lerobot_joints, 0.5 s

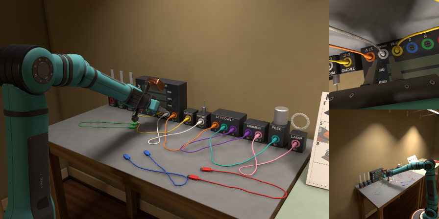R joints -33 4 114 -69 14 77, 739 383 67, 80 25 -54, -30 95 0, 25. Camera 23 -783 561, 50 80 -34, 84 -54 -3
{"j1.pos": -33.2, "j2.pos": 4.2, "j3.pos": 114.1, "j4.pos": -69.4, "j5.pos": 14.1, "j6.pos": 77.3, "grip.pos": 23}

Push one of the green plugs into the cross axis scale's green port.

{"j1.pos": -48.2, "j2.pos": 7.4, "j3.pos": 106.6, "j4.pos": -61.1, "j5.pos": 56.6, "j6.pos": 97.1, "grip.pos": 31}
